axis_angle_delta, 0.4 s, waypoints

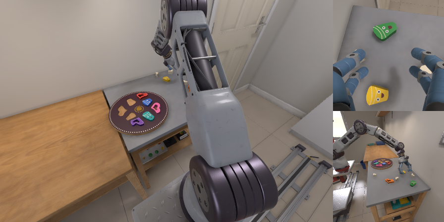R 994 -353 81, 10 -58 -81, -98 -18 0, 78, tips 18 -47 147, 18 47 146, -18 47 147, -18 -47 147. Camera 303 148 517, 60 -36 -72, -51 -86 0

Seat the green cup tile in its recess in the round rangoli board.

position: 3.1 -11.5 -1.6; rotation: 0.47 0.02 0.88 1.6; gripper: 7.8; thumb: 0.0 0.0 0.0; index: 0.0 0.0 0.0; middle: 0.0 0.0 0.0; ring: 0.0 0.0 0.0
